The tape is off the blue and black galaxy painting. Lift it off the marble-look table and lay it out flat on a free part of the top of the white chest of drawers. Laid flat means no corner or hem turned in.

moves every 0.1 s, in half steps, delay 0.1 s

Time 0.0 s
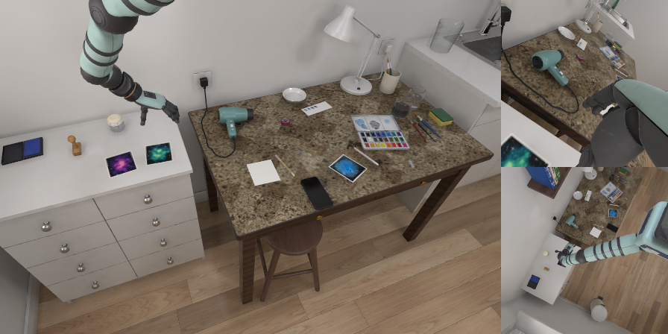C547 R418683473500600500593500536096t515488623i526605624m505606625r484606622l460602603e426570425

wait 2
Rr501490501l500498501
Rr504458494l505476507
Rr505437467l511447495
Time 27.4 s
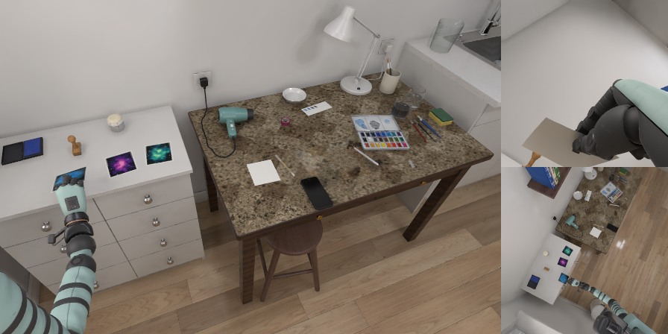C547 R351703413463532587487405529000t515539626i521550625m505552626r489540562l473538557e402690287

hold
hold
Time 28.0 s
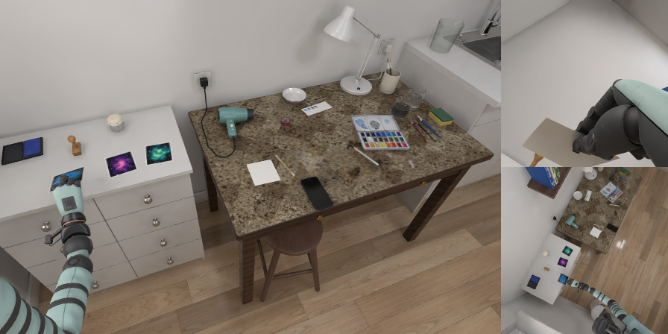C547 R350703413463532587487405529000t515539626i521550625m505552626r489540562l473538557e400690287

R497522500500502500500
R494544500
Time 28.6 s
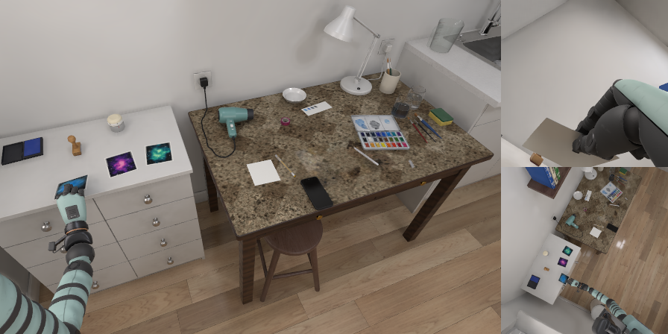C547 R348717413465531588488405529000t515539626i521550626m505552626r489540562l473538557e399690292

R497548500
R499542501499502501500
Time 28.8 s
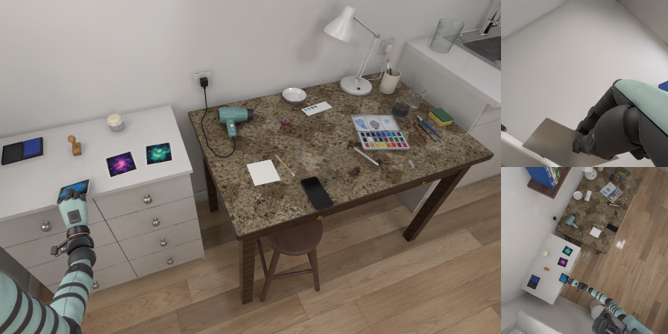C547 R348721413466531589488405529000t515539626i521550626m505552626r489540562l473538557e398690294

R501534501
R500530500
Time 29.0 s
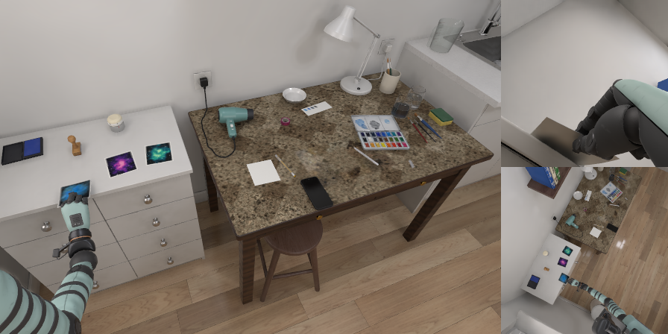C547 R348726413466531589489405529000t515539626i521550626m505552626r489540562l473538557e397690298

R500522500
R500512500
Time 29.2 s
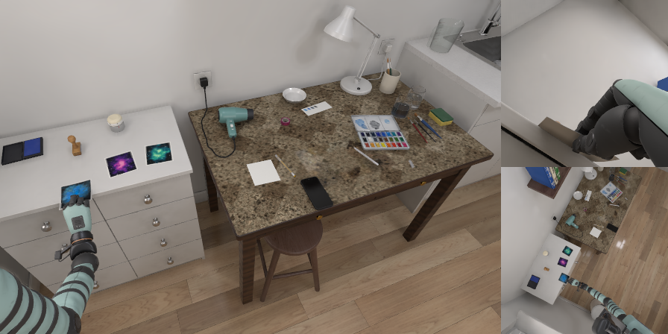C547 R348728413466531589489405529000t515539626i521550626m505552626r489540562l473538557e396690300

R500506500
hold
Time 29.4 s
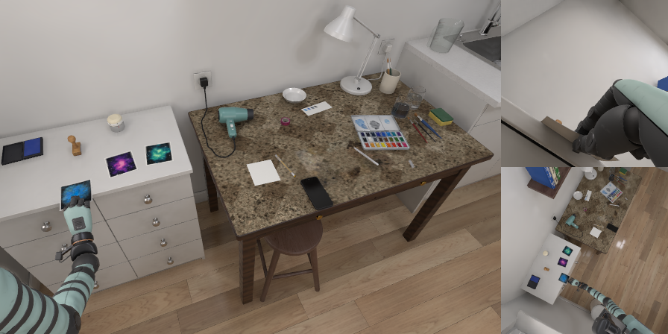C547 R348729413466531589489405529000t515539626i521550626m505552626r489540562l473538557e396690300

hold
hold
R500502500t501510498
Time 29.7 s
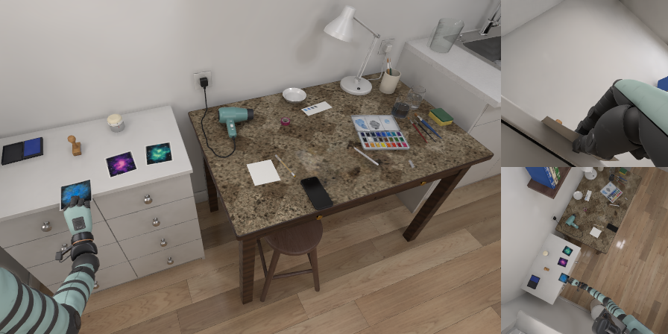C547 R348729413466531589489405529000t515539626i521551626m505552626r489540562l473538557e396690300

R500504500t500502499i500503501m500504500r500500501
Rt500489499i501516501m500515500r500500503l500500502
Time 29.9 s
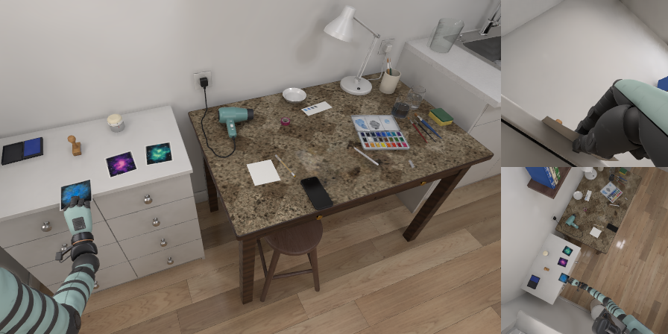C547 R348730413466531589489405529000t515539626i521552626m505554626r489540562l473538557e395690301

R500502497t501480499i502524500m500521500r500500504l500500503
R503502494496500498500t500479499i502520500m500519500
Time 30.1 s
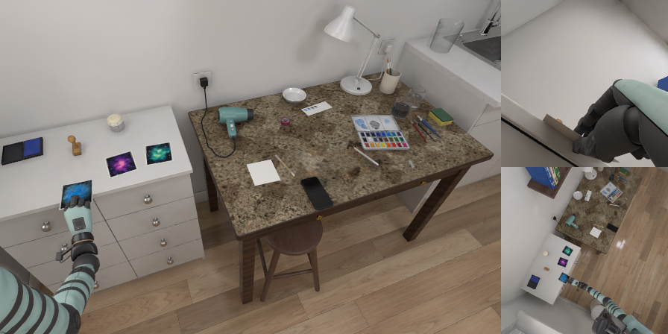C547 R348730413466531589489405529018t515531625i522563627m505565626r489540565l473538558e395690301

R505502490490500495500i501513498m500511499
R506498486481500491500t500494499
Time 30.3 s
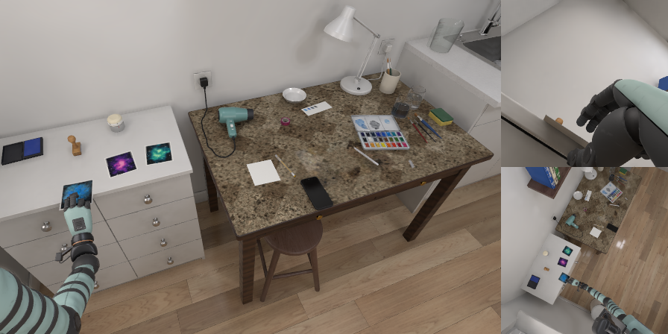C547 R349730412466534588488406532038t515521625i523573626m505574626r489540566l473538559e396690300

R505496485469500487500i500502499
R503494486467500487500
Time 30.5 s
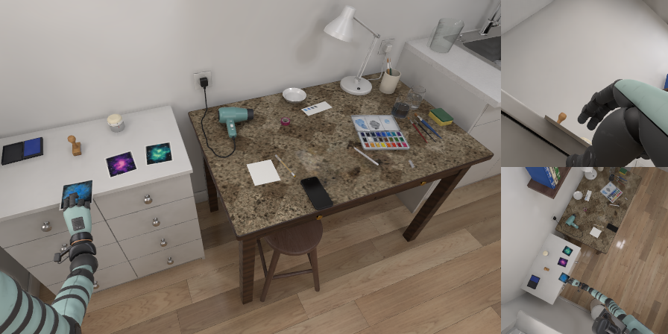C547 R349730411468543584484410540043t515518624i523576625m505576625r489540566l473538560e398690294

R503494492467500487500
R501494499465500486500
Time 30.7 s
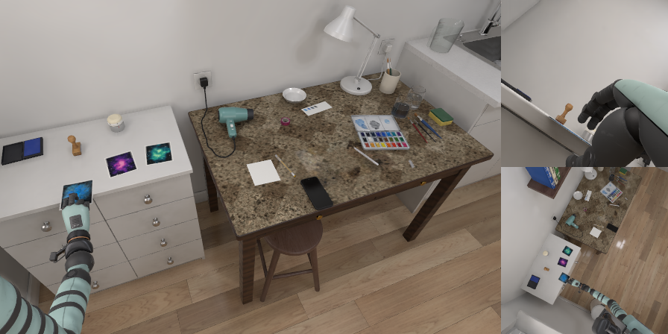C547 R350730409471558576479419554044t515517624i523576625m505576625r489540566l473538560e401690286

R499494501465500486500
R497492506465500486500
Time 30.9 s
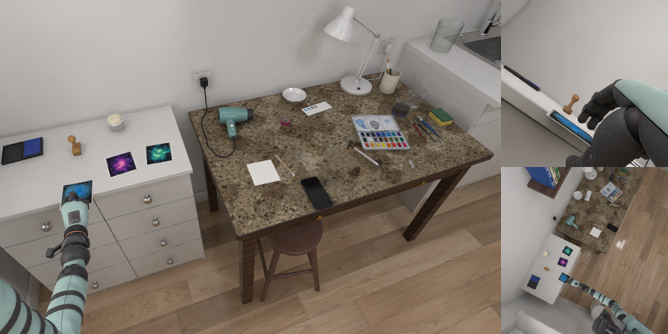C547 R350730409474569567475428565044t515517624i523576625m505576625r489540566l473538560e402690284

R497490508465500486500
R495490513465500486500
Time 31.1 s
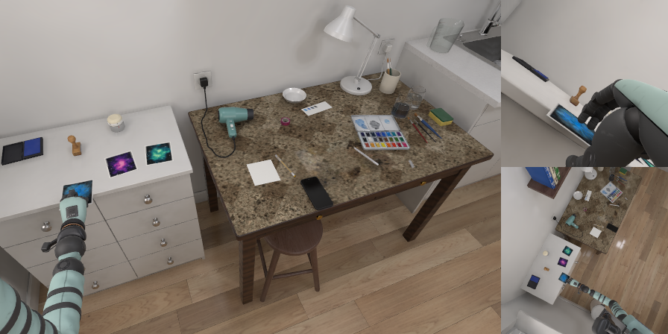C547 R350729409477577560472436571044t515517624i523576625m505576625r489540566l473538560e402690285

R494490514464500487500
R492488515464500487500
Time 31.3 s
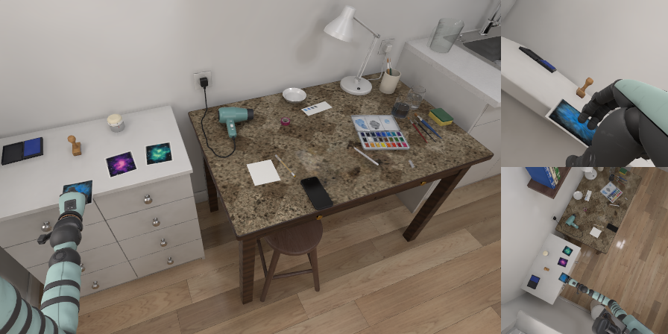C547 R349728410481585549469447579044t515517624i523576625m505576625r489540566l473538560e401690287

R494488517465500486500
R494490520465500486500
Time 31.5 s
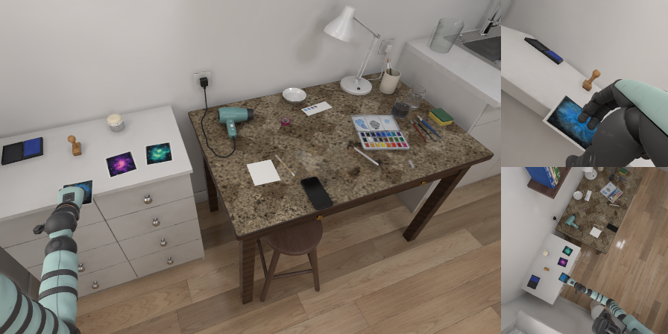C547 R348727412487593534466463587044t515517624i523576625m505576625r489540566l473538560e398690295

R491490522465500486500
R489492524465500486500
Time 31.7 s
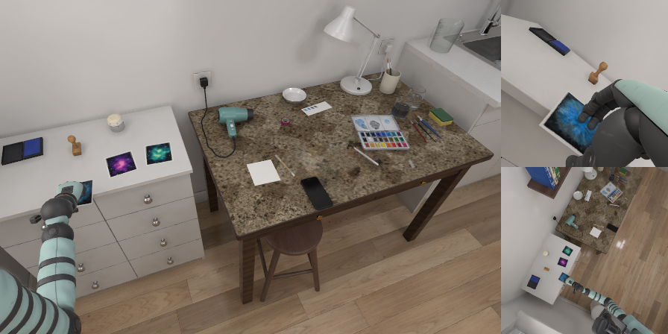C547 R348726414492597522465477591044t515517624i523576625m505576625r489540566l473538560e395689302

R489494524465500486500
R491498522465500486500
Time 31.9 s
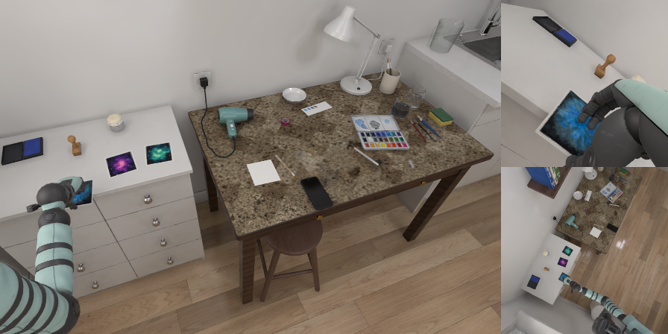C547 R347726416497600509464491593044t515517624i523576625m505576625r489540566l473538560e391688311

R492502521467500487500
R495508513479500492500
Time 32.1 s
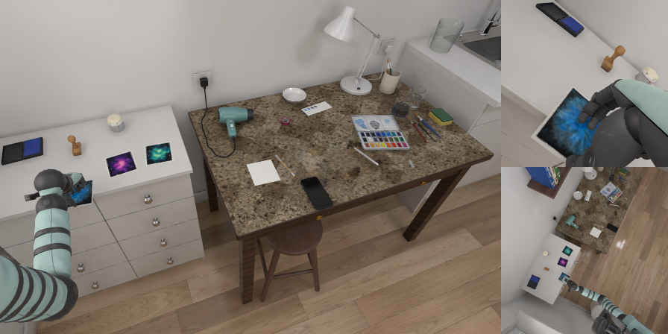C547 R346726418502600496464505593044t515517624i523576625m505576625r489540566l473538560e388685319

R495514507
R494514505
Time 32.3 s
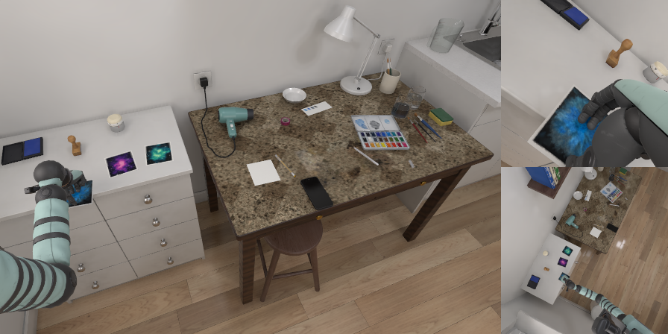C547 R346727418503600493464508593044t515517624i523576625m505576625r489540566l473538560e387684321

R492508515
R491508525i500503501
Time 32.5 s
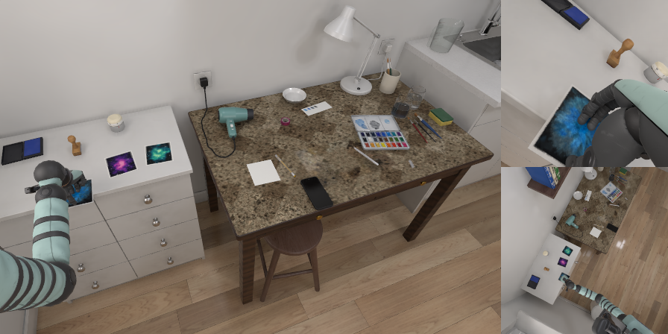C547 R345727420503600493464507593042t515517624i523573625m505575625r489540566l473538560e387684322

R489508535i500504501m500502501
R484508542i500505501
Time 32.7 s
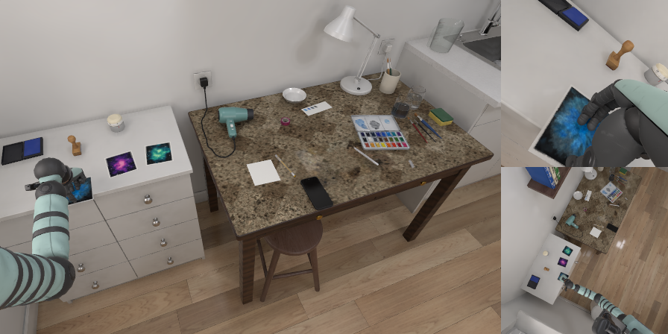C547 R343727424503600493464507593041t515517624i523573625m505575625r489540566l473538560e385681327

R481508545i501506501
R483508543i501507501m500503501
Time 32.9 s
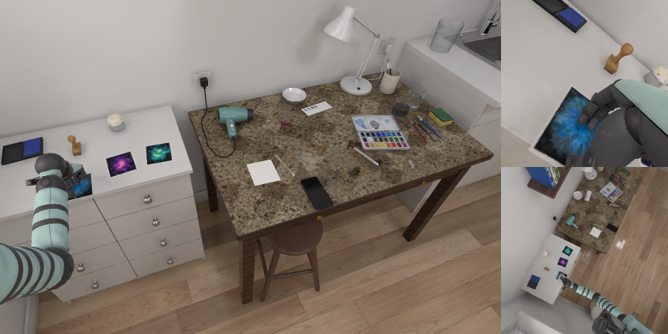C547 R341727430503600493464507593042t515517624i523573625m505575625r489540566l473538560e383679332

R486508538
R489508529i501507501m500503501
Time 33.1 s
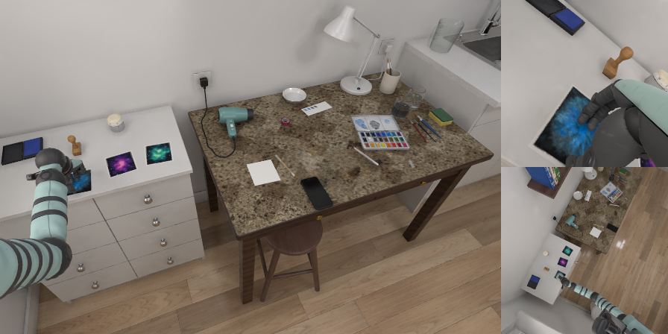C547 R339727434503600493464507593043t515517624i523575625m505576625r489540566l473538560e381676337

R494508520
R497510508
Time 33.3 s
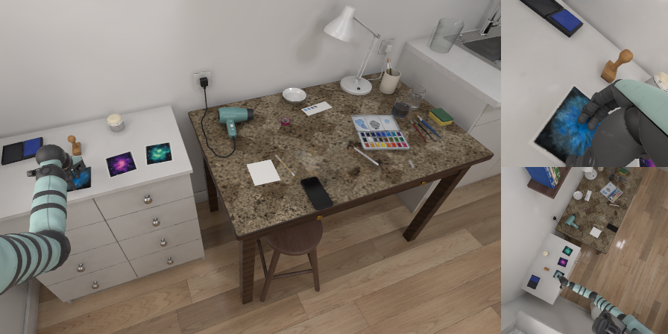C547 R338727437503600493464507593044t515517624i523576625m505577625r489540566l473538560e380674339

Rm500502501
Ri501506501
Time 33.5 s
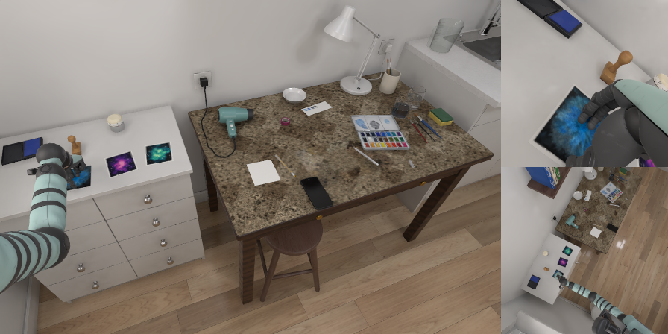C547 R338727437503600493464507593044t515517624i523576625m505577625r489540566l473538560e380674340

hold
R502506496
R502492496500500500500
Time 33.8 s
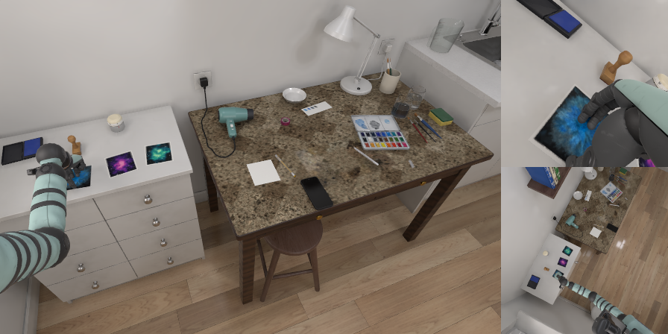C547 R338727437503600494464507593045t515517624i523577626m505577626r489540566l473538560e380674340

R503474494506500503500i500504500
R506446483517500506500i500498499m500499499
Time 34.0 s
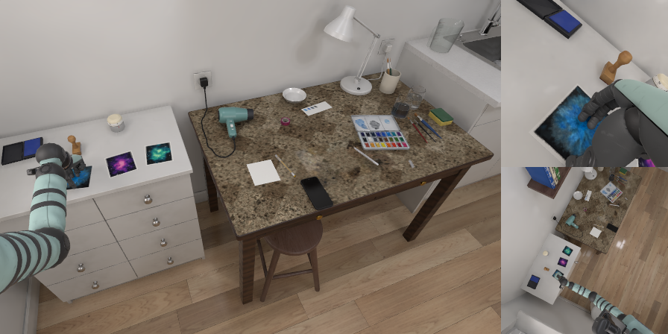C547 R338725437502600494464506593048t515517624i524581626m505578626r489540566l473538560e381675338

R514426465524500508500i500495499m500498499
R522422444526500511500
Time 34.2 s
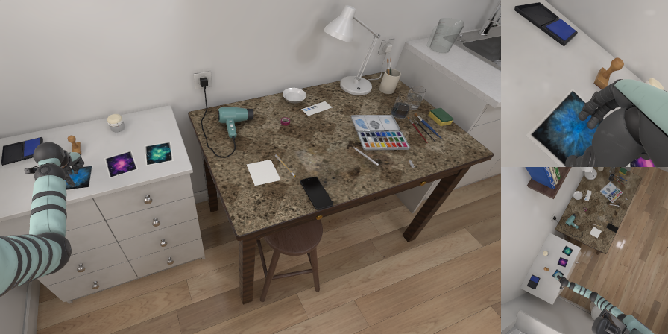C547 R339718435500600502464498593047t515517624i523580626m505578626r489540566l473538560e383679331

R527424435529500511500
R528438430526500511500
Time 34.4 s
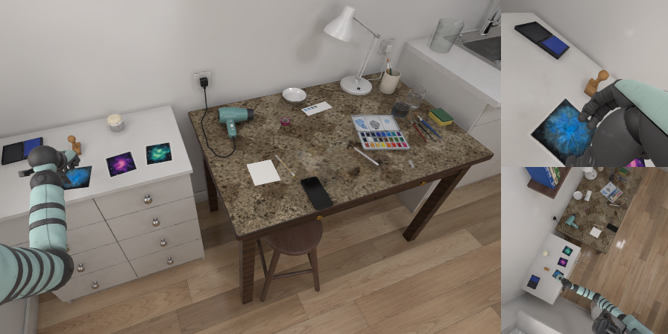C547 R341711430496599510464490593045t515517624i523577625m505577625r489540566l473538560e385682326

R522456436522500509500
R514476462513500505500
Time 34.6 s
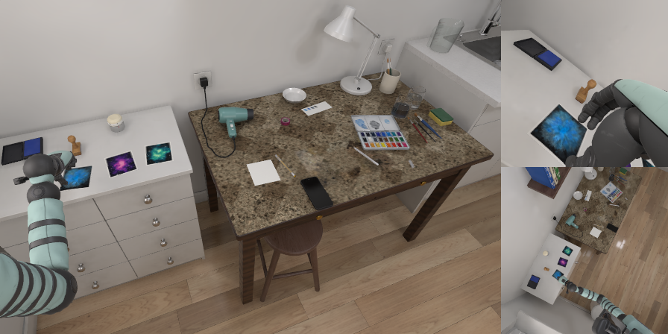C547 R344703421491597522465476591045t515517624i523577625m505577625r489540566l473538560e391687312

R505492487
hold
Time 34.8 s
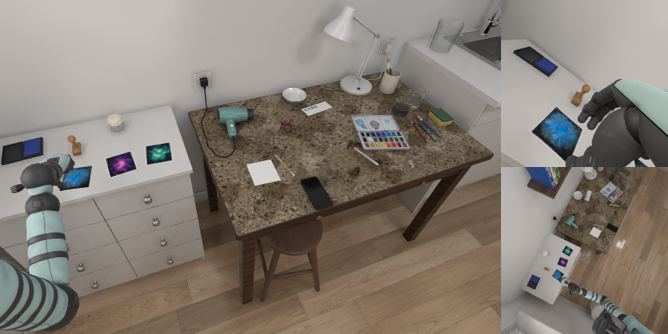C547 R346701418490596525465473590045t515517624i523577625m505577625r489540566l473538560e392688310

hold
hold
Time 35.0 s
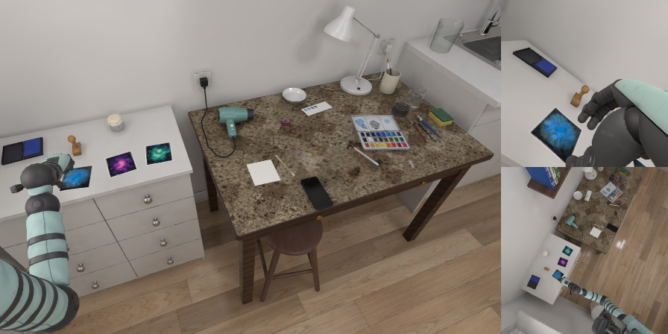C547 R346701419490596526465473590045t515517624i523577625m505577625r489540566l473538560e392688310

hold
hold
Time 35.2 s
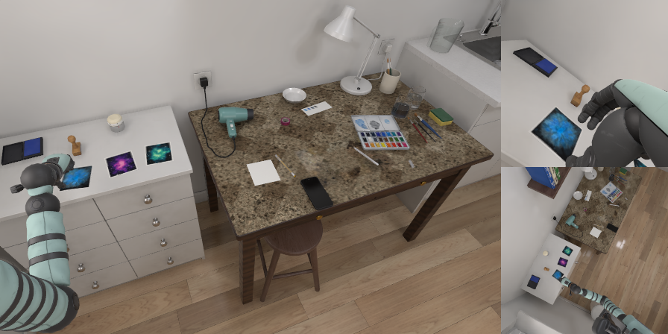C547 R346701418490596525465473590045t515517624i523577625m505577625r489540566l473538560e392688310

hold
hold
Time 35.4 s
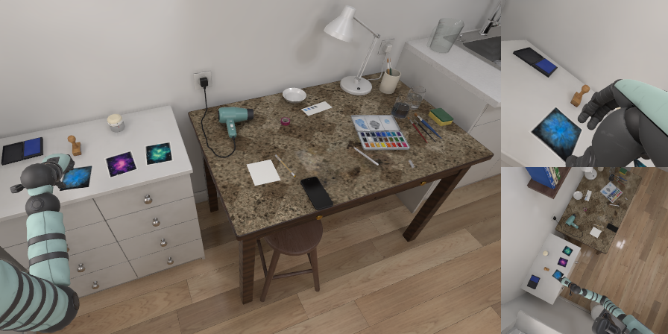C547 R346701418490596525465473590045t515517624i523577625m505577625r489540566l473538560e392688310

hold
hold
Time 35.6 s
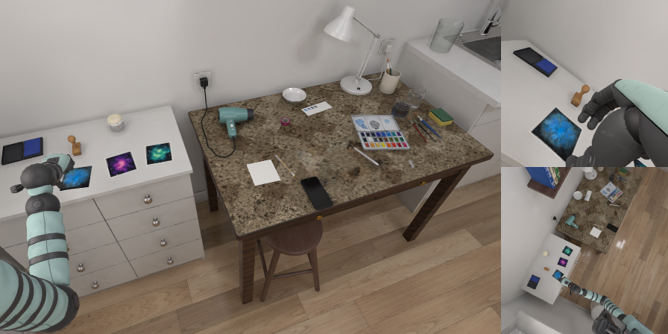C547 R346701418490596525465473590045t515517624i523577625m505577625r489540566l473538560e392688310

hold
hold
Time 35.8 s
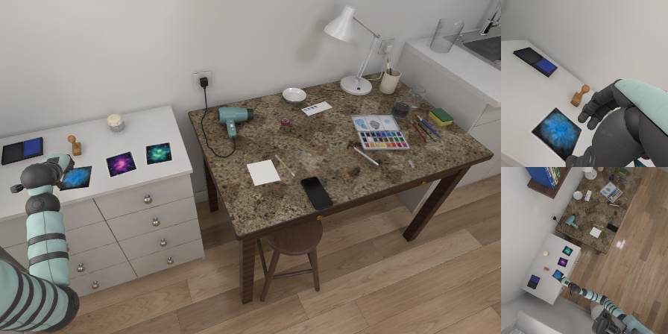C547 R346701418490596525465473590045t515517624i523577625m505577625r489540566l473538560e392688310

done
